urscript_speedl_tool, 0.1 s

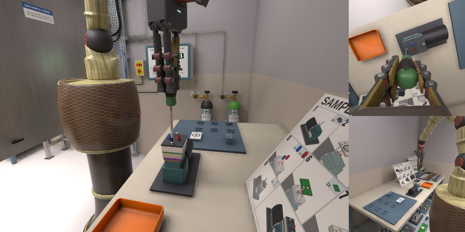R -10 40 426, 0 100 1, 51 -1 86, 30. Camera 336, -1 28 96, 100 3 0

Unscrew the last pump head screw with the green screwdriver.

speedl(in_tool([-0.005, 0.015, 0.009, 0.01, 0.00, -2.09]), a=5)
rq_move(255)
